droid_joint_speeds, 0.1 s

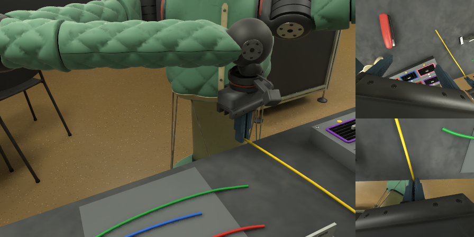R joints 96 14 -90 120 -85 88 -127, 512 155 33, 0 0 -100, 79 -62 0, 4. L joints 142 75 -125 107 106 -101 30, 644 550 215, 0 0 -100, 0 -100 0, 110. Torso joints 474. Camera 1058 195 412, -81 -28 -52, -29 96 -6

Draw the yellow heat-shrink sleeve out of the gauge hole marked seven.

[-0.05, -0.11, -0.06, -0.23, -0.09, -0.03, -0.02, 1.00, 0.00, 0.00, 0.00, 0.00, 0.00, 0.00, 0.00, 0.00, 0.001]
